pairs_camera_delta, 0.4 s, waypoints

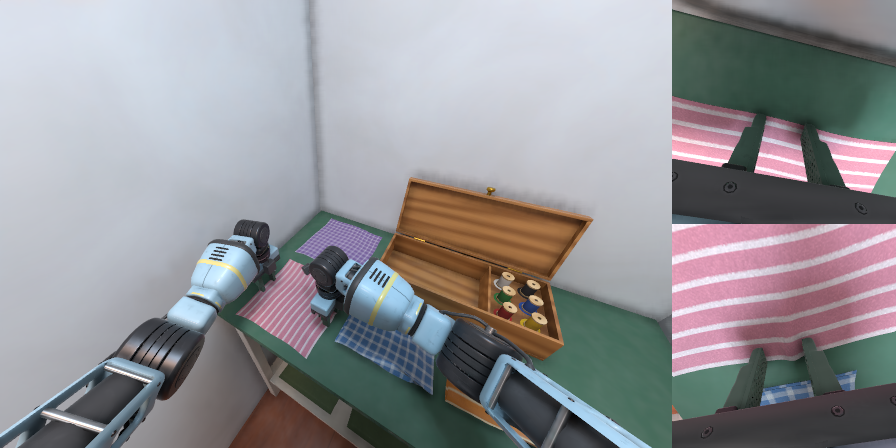R -15 259 637, 0 79 61, 49 -54 69, 38. L -223 189 726, 0 79 61, 49 -54 69, 38. Base. Head 0 38. Camera 609, 0 -79 -62

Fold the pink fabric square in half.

R: position x=+0 y=+1 z=+1 rotation rx=-0.1 ry=+0.1 rz=+0.0 grip=-10 | L: position x=+0 y=+1 z=+1 rotation rx=+0.0 ry=+0.0 rz=-0.1 grip=-10 | base forward=+0 left=+0 turn_left=+0.0 | head pan=-0.1 tilt=+0.0
